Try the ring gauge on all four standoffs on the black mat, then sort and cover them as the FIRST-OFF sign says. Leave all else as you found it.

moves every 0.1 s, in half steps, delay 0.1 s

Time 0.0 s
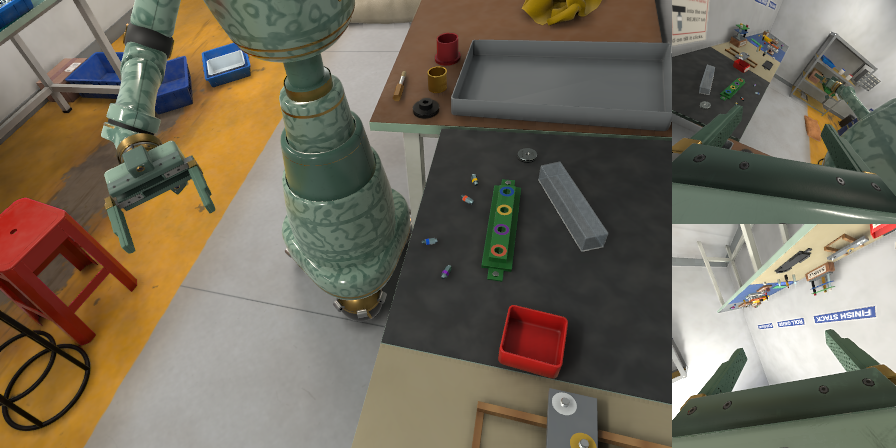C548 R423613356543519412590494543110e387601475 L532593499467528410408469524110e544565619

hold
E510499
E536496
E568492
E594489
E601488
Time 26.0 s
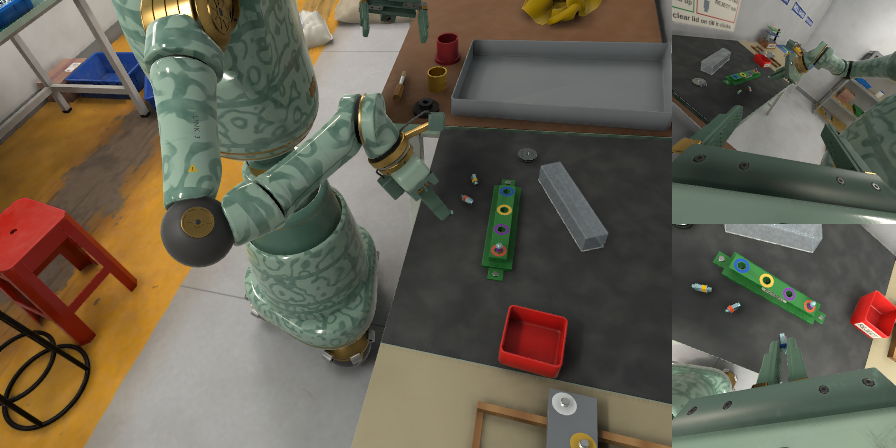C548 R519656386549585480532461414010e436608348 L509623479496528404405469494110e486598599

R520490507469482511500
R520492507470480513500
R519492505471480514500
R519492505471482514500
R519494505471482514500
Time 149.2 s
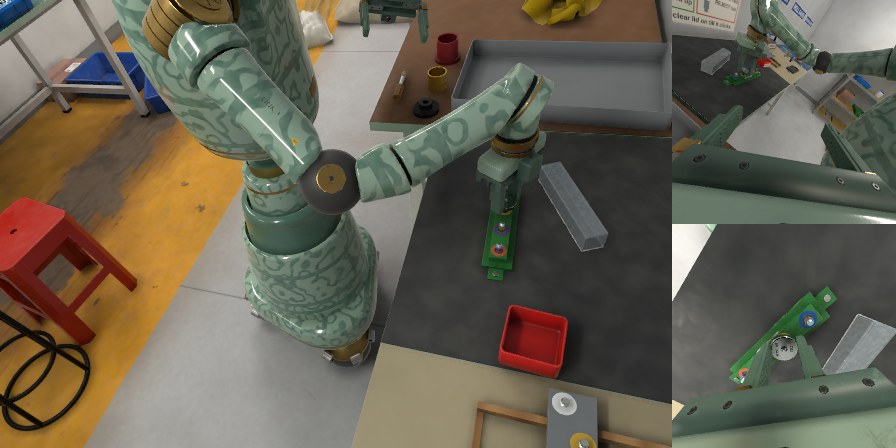C548 R546663394499600500583501556034e478616371 L509623479496528404405469494110e486598599

R499500498500610500500
R499498498498610501500
R499498498498610501500e502498499
R499498498498612501500
R497500499498612501500
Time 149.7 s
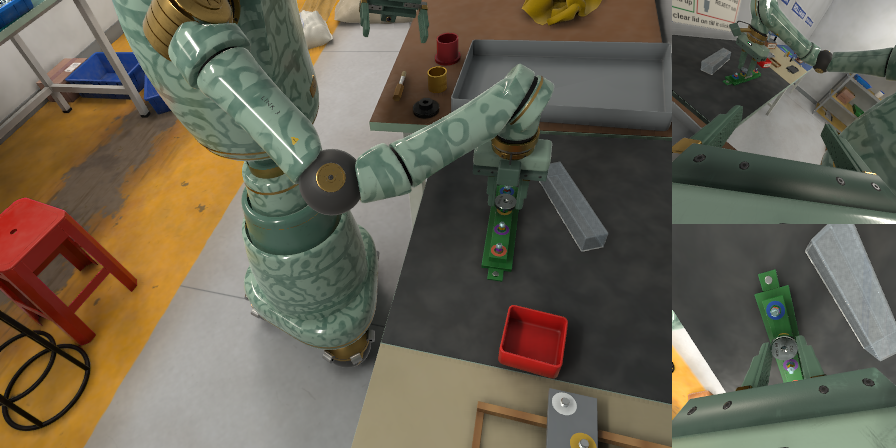C548 R546663394499600501591501458034e478615370 L510623479496528404405469494110e486598599

R497500499498610501500
R497500499498610501500
R497498499499610503500
R497498499499610503500e500498500
R497500499498610501500
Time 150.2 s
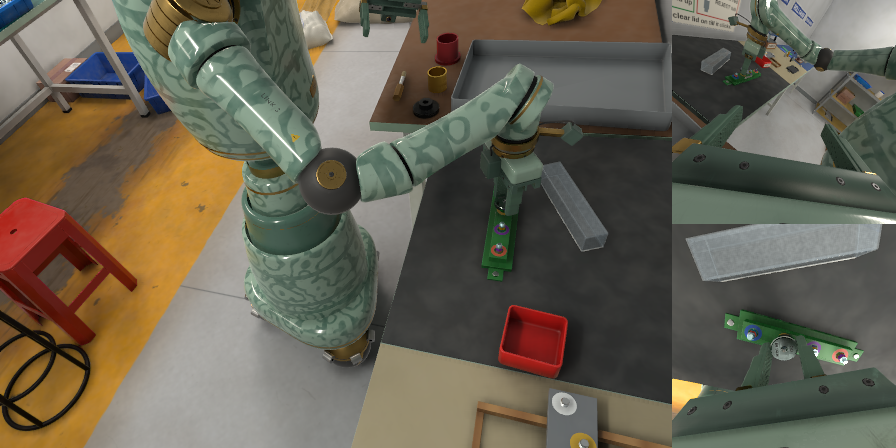C548 R546663393499600501509501400034e478613369 L510623479496528404405469494110e486598599

R498500501498610501500
R498500501500610500500
R498498501500610500500
R498500501500612500500
R498500501500612500500
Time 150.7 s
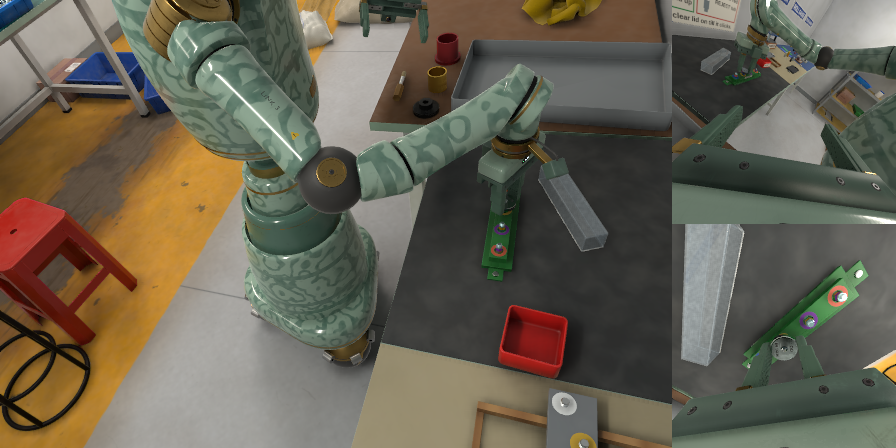C548 R546663393499600500419499441034e479612368 L509623479496528404405469494110e486598599

R498500501500610500500e499500498
R498500501500602500500
R498500501500564500500
R498498501500524500500
hold
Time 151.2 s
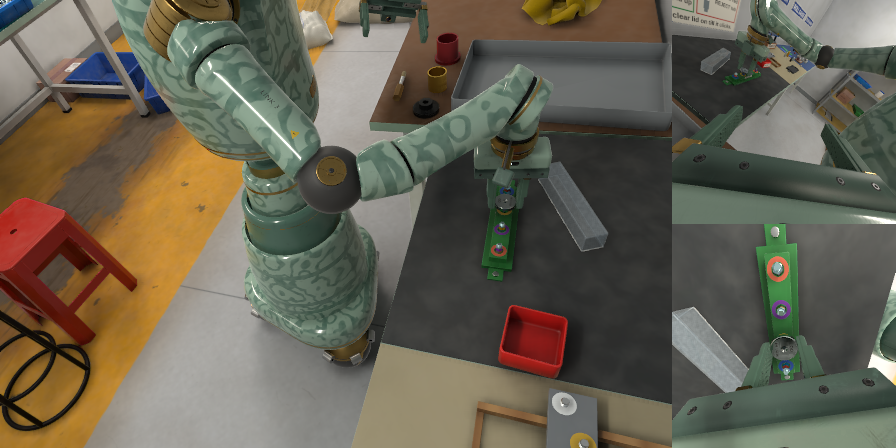C548 R546663393499600500401499516034e479611367 L509623479496528404405469494110e486598599

hold
R500498500500498500512
R501498502500490500500
R500500500502452499500
R497500499503412501500
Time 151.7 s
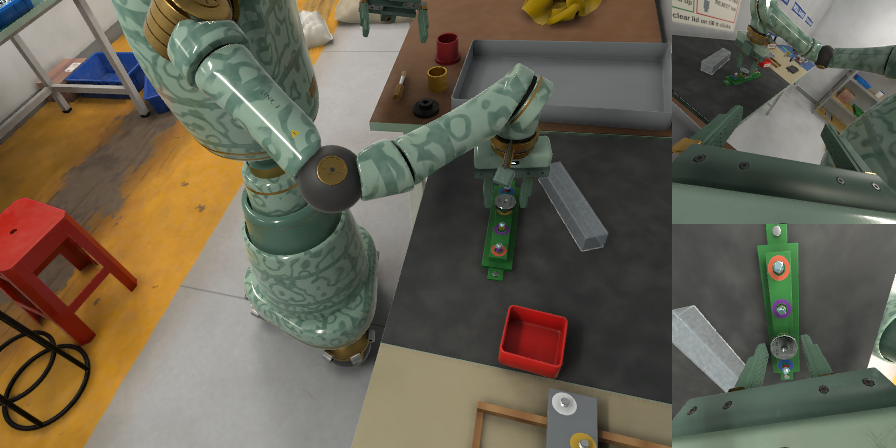C548 R546663394499600500401499511046e479611367 L509623479496528404405469494110e486598599

R497500499500394500500
R500498500500390500500e500508507
R500498500500388500500
R500500500500388500500
R498500501500390500500
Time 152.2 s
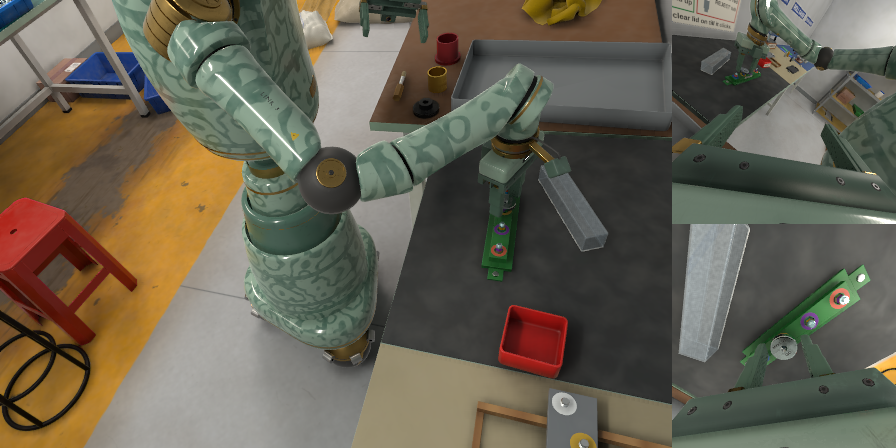C548 R546663393499600500437500422046e478612368 L509623479496528404405469494110e486598599

R498500501502390499500
R500498500502388499500e500510507
R500498500500388500500
R498500501500390500500
R499500498500390500500
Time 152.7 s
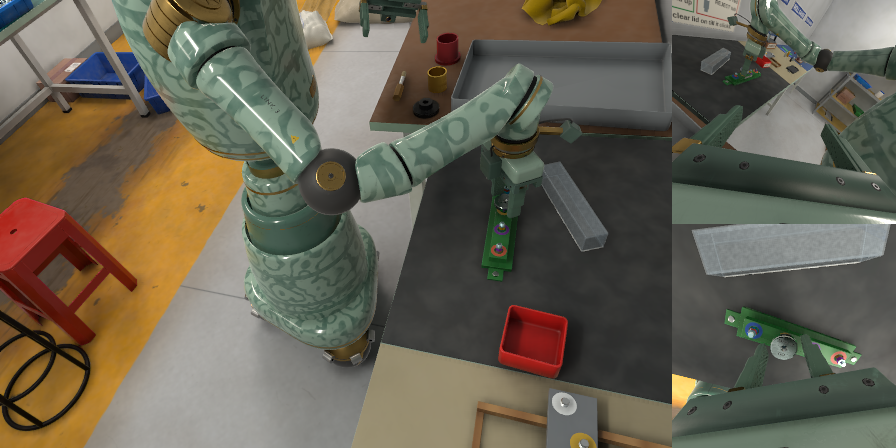C548 R546663394499600501535501406046e478614369 L509623479496528404405469494110e486598599

R499500498500390500500
R500498500500388500500e500508507
R498498501500390500500
R498500501502390499500
R500500500502390499500
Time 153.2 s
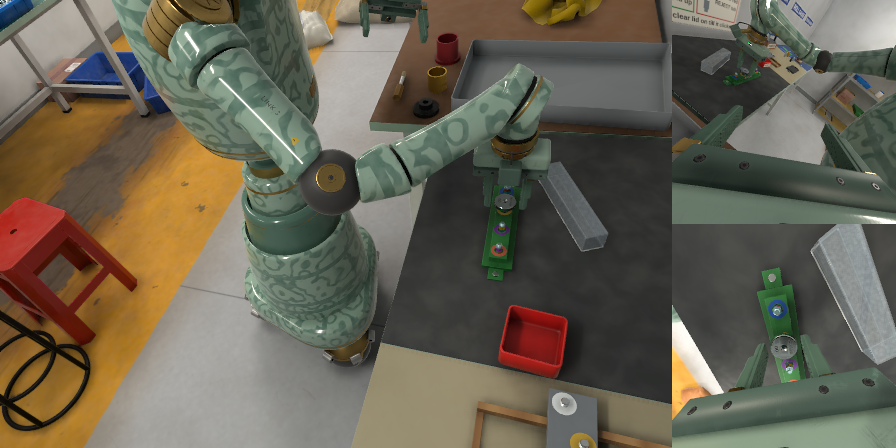C548 R546663393499600500599501483046e478615370 L509623479496528404405469494110e486598599

R500500500500394500500
R500498500500420500500
R500498500500448500500
R500498500500462500500e499506505
R498500501500464500500
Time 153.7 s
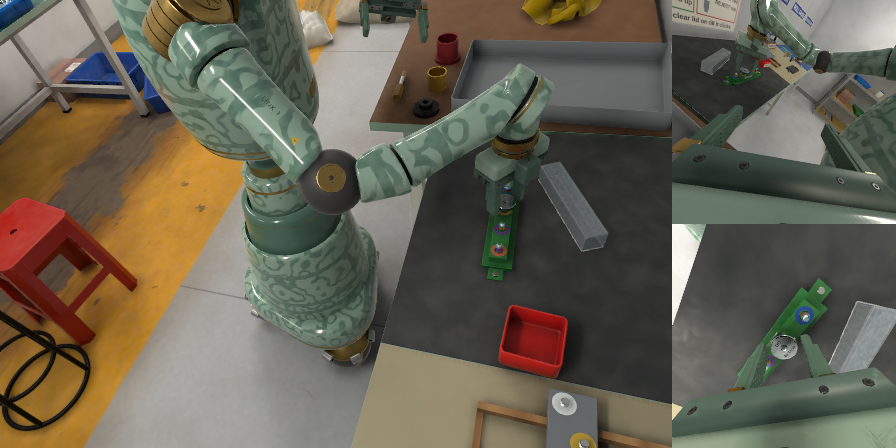C548 R546663393499600500584501555046e478615371 L509623479496528404405469494110e486598599

R497500499500464500500
R499500498500458500500
R500498500502434499500
R500498500502406499500
R498500501502392499500
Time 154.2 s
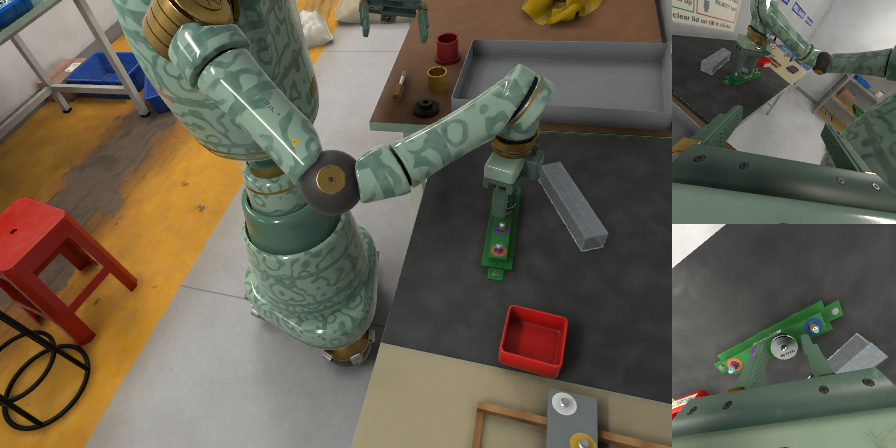C548 R546663393499600501547500588046e478616372 L509623479496528404405469494110e486598599

R498500501500390500500e498508508
R500498500500390500500
R500498500502390499500
R500500500502388499500
R500500500502396499478
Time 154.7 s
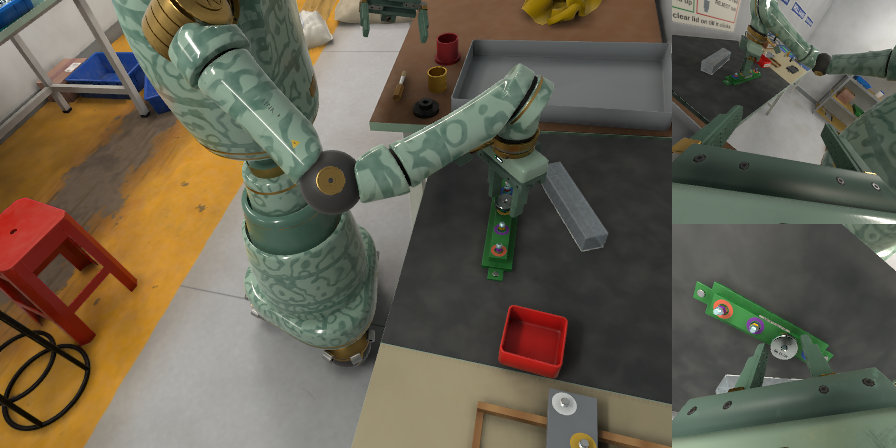C548 R546663393499600501449499586046e478617373 L509623479496528404405469494110e486598599

R498498501500436500500
R498498501500486500500
R499498498500544500500e499504503
R499498498500588500500
R500500500498608501500
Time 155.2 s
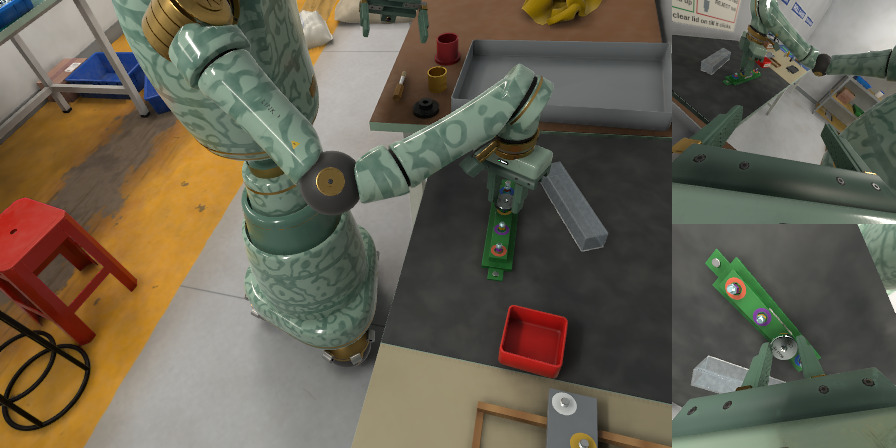C548 R546663393499600501436499577034e477618373 L509623479496528404405469494110e486598599

R498500501498610501500
R498498501500610500500
R500498500500610500500
R500498500498610501500e500500500
R499498498498612501500
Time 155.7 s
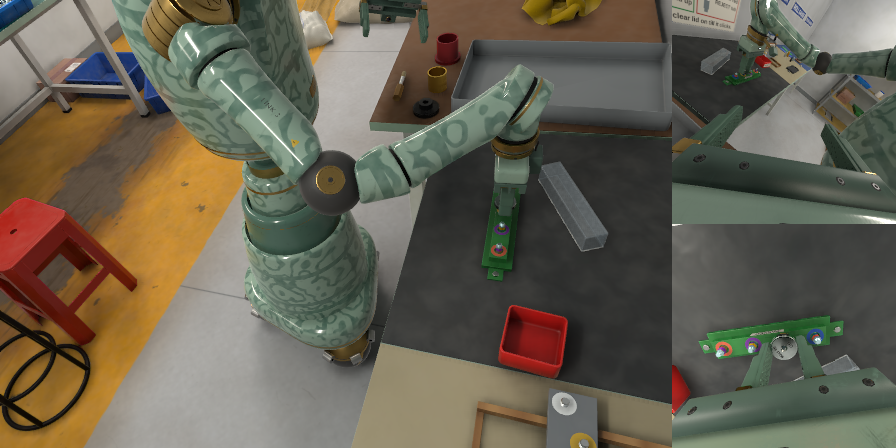C548 R546663393499600501533499594034e478616372 L509623479496528404405469494110e486598599

R498500501498612501500
R500500500498610501500
R499498498498610501500
R497498499500610500500
R498500501500610500500e499500498
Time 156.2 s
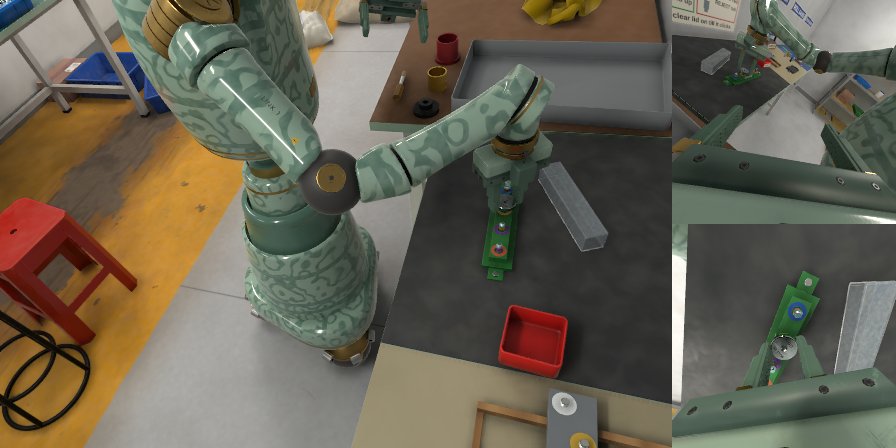C548 R546663393499600501598501519034e478615371 L509623479496528404405469494110e486598599

R498500501498606501500
R498498501498580501500
R500498500500552500500
R500498500500540500500
R498498501500538500500
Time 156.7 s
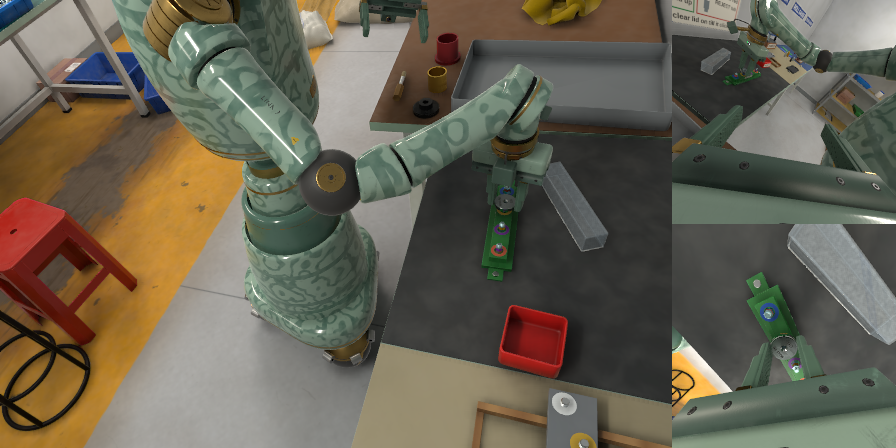C548 R546663393499600500585501447034e478615370 L509623479496528404405469494110e486598599

R498500501500536500500
R500500500500540500500
R499498498500566500500
R497498499500594500500e500500500
R498500501500608500500
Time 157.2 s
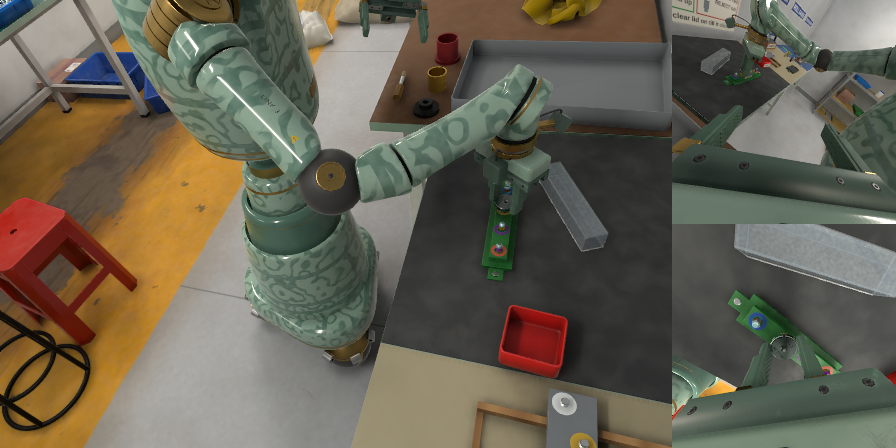C548 R546663393499600500549501413034e478614369 L509623479496528404405469494110e486598599

R498500501500610500500
R500498500501610502500
R500498500501610502500
R498500501498610501500
R498500501498612501500
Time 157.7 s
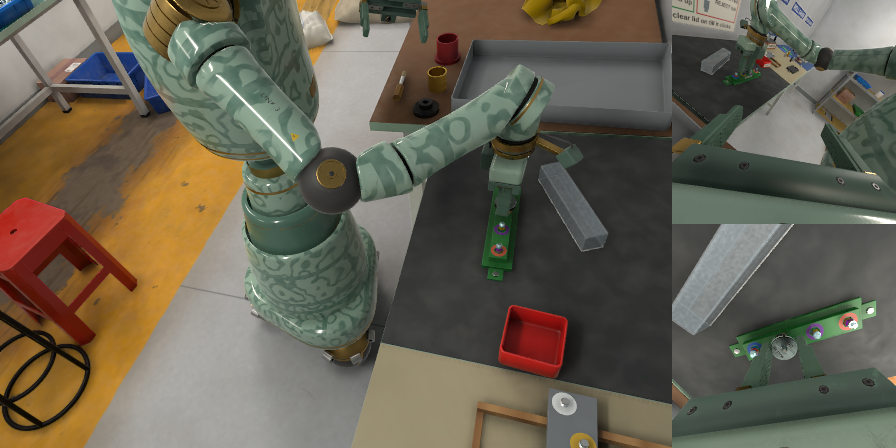C548 R546663393499600501451500413034e478613369 L509623479496528404405469494110e486598599

R500500500500610500500e499500498
R500500500500610500500
R498500501500610500500
R498500501500602500500
R500500500500566500500
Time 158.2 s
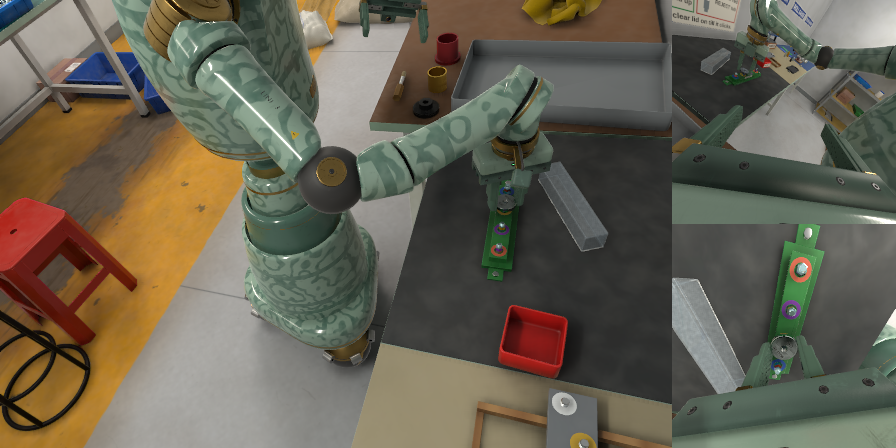C548 R546663393499600501400499497034e479611368 L509623479496528404405469494110e486598599

hold
hold
hold
R500500500500500500512
R498500501500490500500
R498498501500452500500
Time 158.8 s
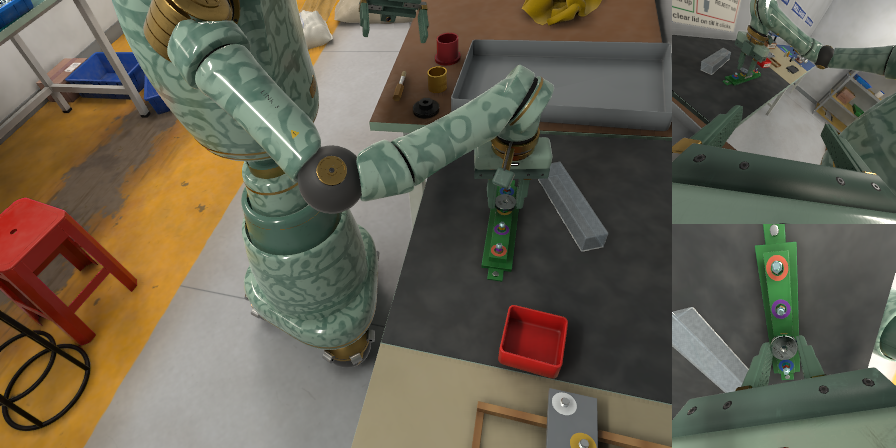C548 R546663393499600501401499517043e479611367 L509623479496528404405469494110e486598599

R499498498500412500500
R500498500502394499500e497510506
R500500500502390499500
R500500500500390500500
R498500501500390500500
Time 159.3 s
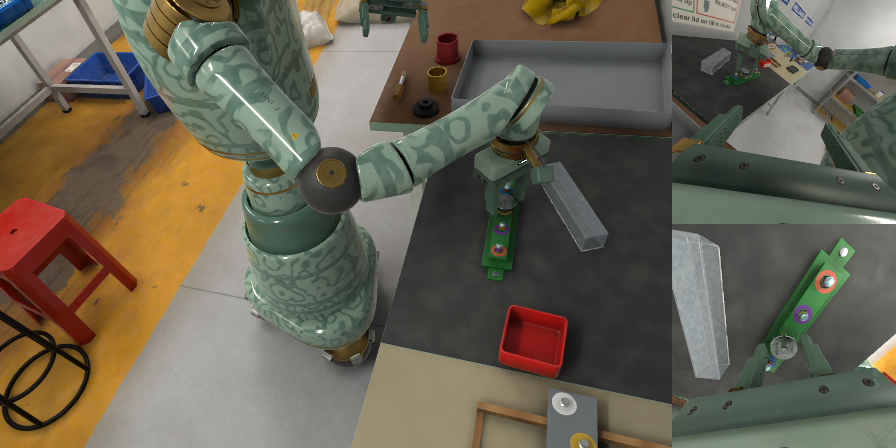C548 R546663393499600501417500445046e478612368 L509623479496528404405469494110e486598599

R498498501502390499500
R499498498502390499500
R499498498500390500500e497508506
R500500500500390500500
R500500500502390499500
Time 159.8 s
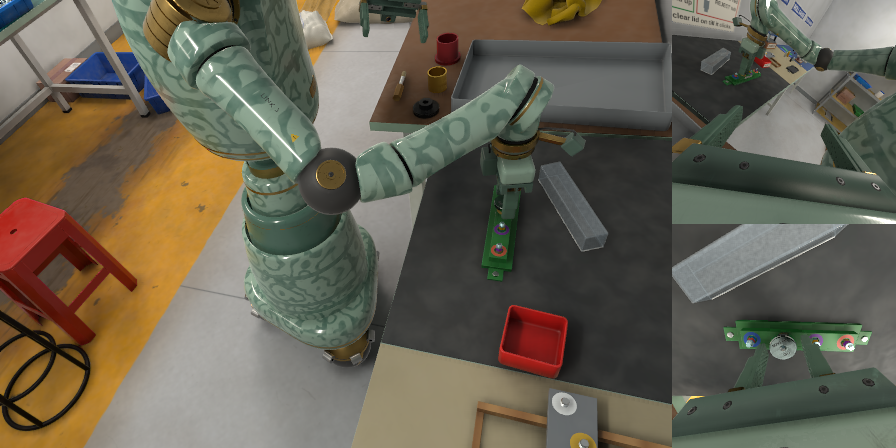C548 R546663393499600501505501400046e478613369 L509623479496528404405469494110e486598599

R500500500502390499500
R498500501500390500500
R498500501500390500500e499508505
R498498501502390499500
R500498500502390499500
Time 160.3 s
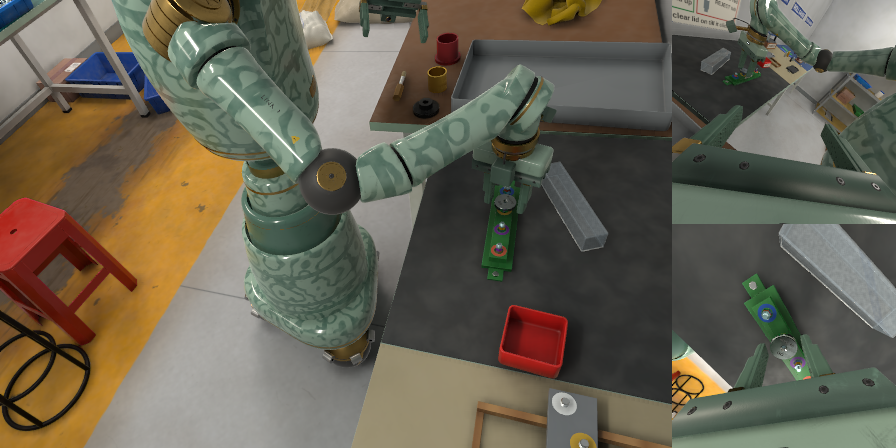C548 R546663393498600501583502444046e478615370 L509623479496528404405469494110e486598599

R499498498499390498500
R500500500500390500500
R500500500502390499500e498508508
R500498500502390499500
R497498499500390500500
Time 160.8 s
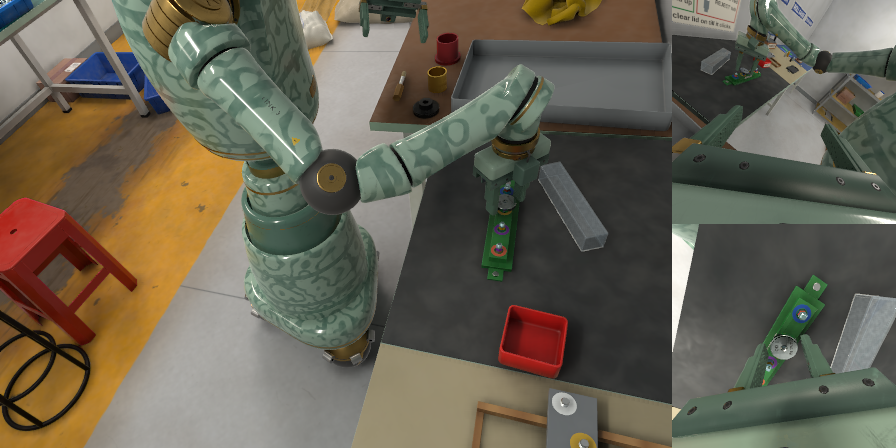C548 R546663393499600501585501552046e478616371 L509623479496528404405469494110e486598599

R498500501500390500500
R500500500502390499500
R500500500502390499500e499508505
R500498500502388499500
R498498501502390499500
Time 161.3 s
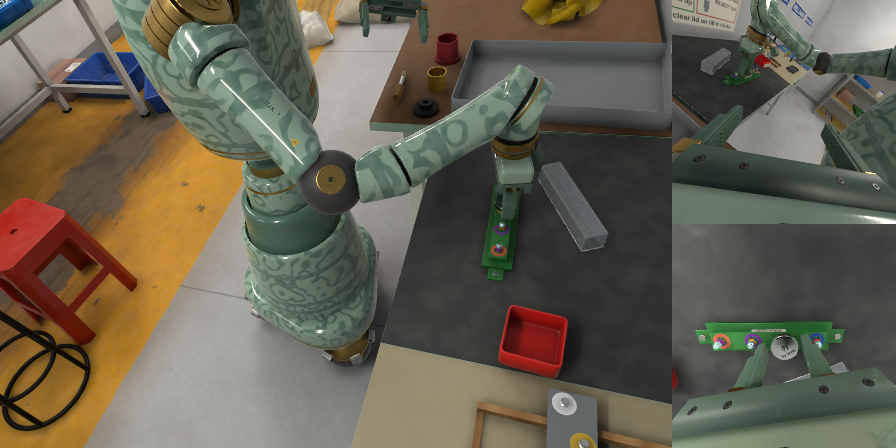C548 R546663393499600501499499600046e478617372 L509623479496528404405469494110e486598599

R500498500500390500500
R500500500500398500478e500506507
R500500500502436499500
R497500499500486500500
R497500499500544500500
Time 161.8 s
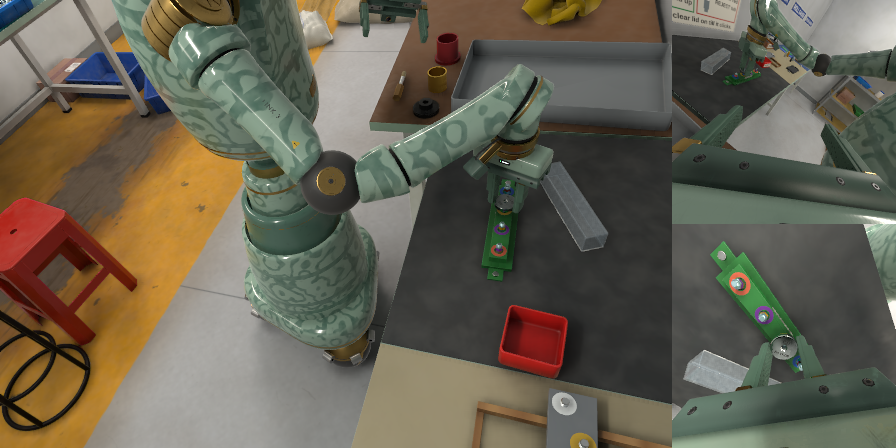C548 R546663393499600501421499562035e477618373 L509623479496528404405469494110e486598599

R500500500500588500500
R500500500498608501500
R500500500498612501500
R500500500500610500500e499500498
R500500500500610500500
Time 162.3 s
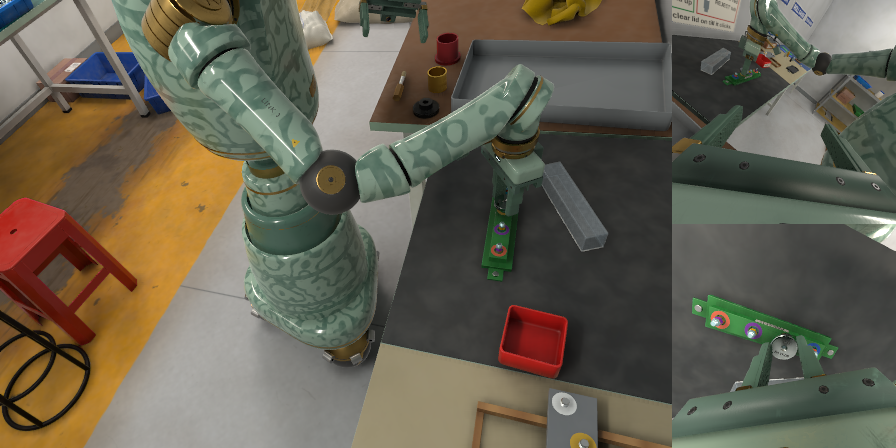C548 R546663393499600501474499596035e478617372 L509623479496528404405469494110e486598599

R498500501498610501500
R498500501498610501500
R499500498498610501500
R499500498498610501500e500500500
R499500498498612501500
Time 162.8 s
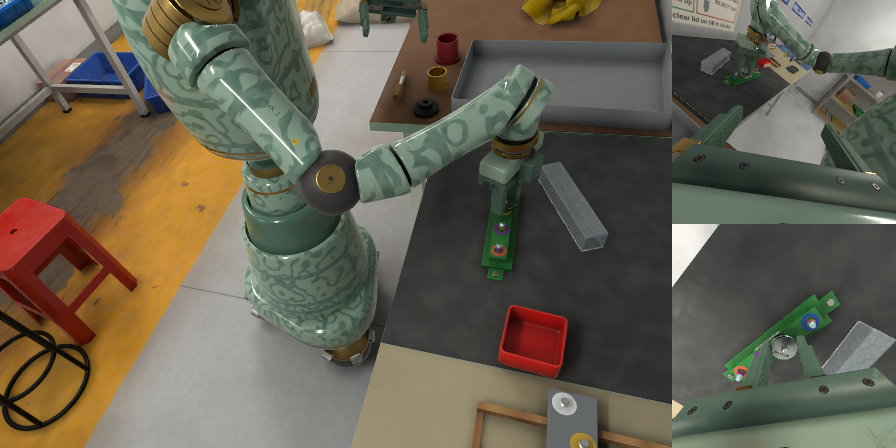C548 R546663393499600501577500564035e478616371 L509623479496528404405469494110e486598599

R498500501498612501500
R498500501500610500500
R498500501500610500500
R500500500498610501500
R500500500498604501500e501500502
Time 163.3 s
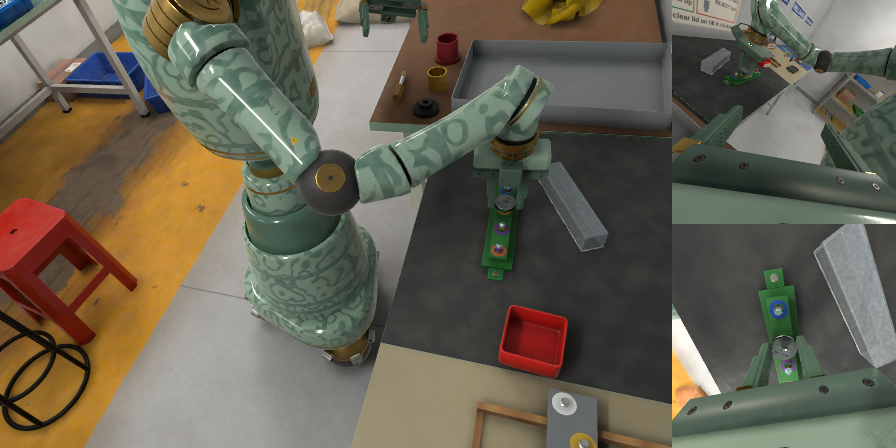C548 R546663393499600501594501466035e478615370 L509623479496528404405469494110e486598599

R498500501500580500500
R498500501500552500500
R500500500500540500500
R500500500500536500500
R498500501500536500500
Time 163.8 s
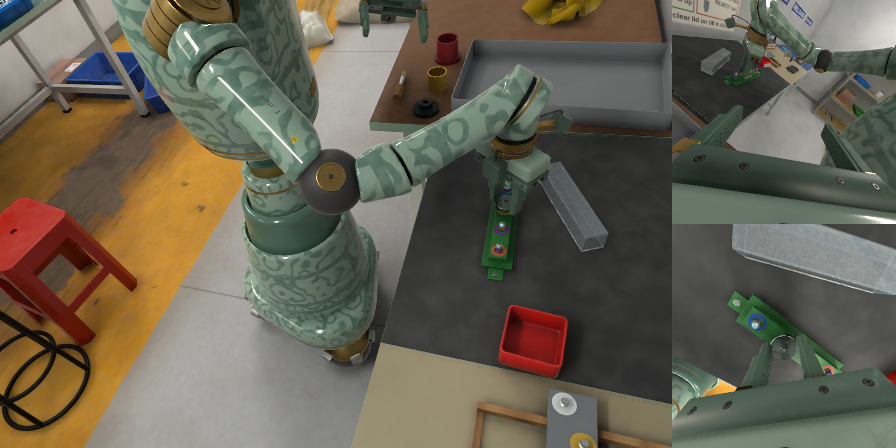C548 R546663393499600500552501415035e478614370 L509623479496528404405469494110e486598599

R497500499500542500500
R499500498500566500500
R500500500500594500500
R500500500500608500500
R498500501500610500500
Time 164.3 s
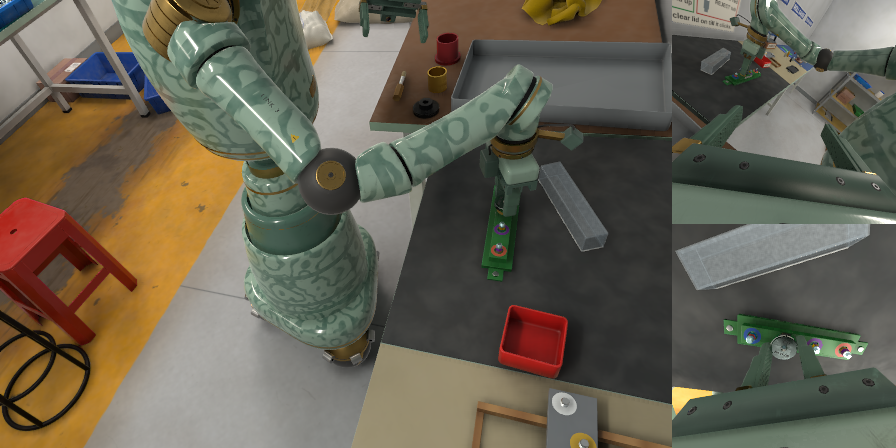C548 R546663393499600500498500400035e478613369 L509623479496528404405469494110e486598599

R498500501500610500500e500500500
R500500500500610500500
R500500500500612500500
R500500500500612500500
R500500500500610500500
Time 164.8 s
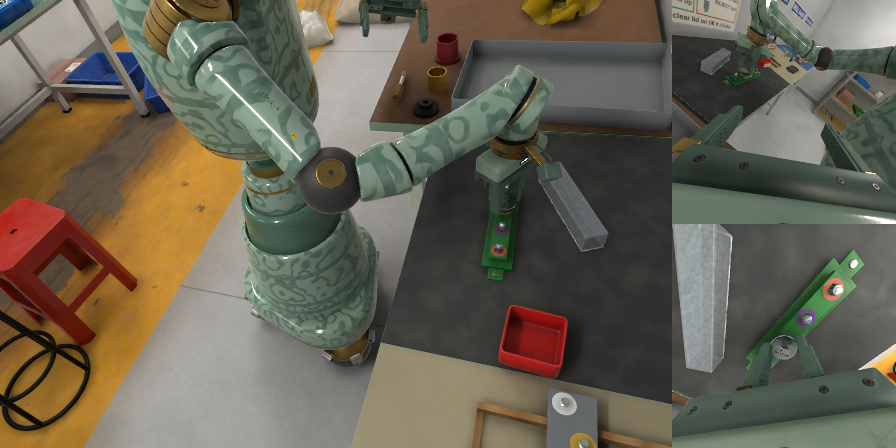C548 R546663393499600500413499450035e478612368 L509623479496528404405469494110e486598599

R498500501500602500500
R498500501500564500500
R500500500500524500500
hold
hold
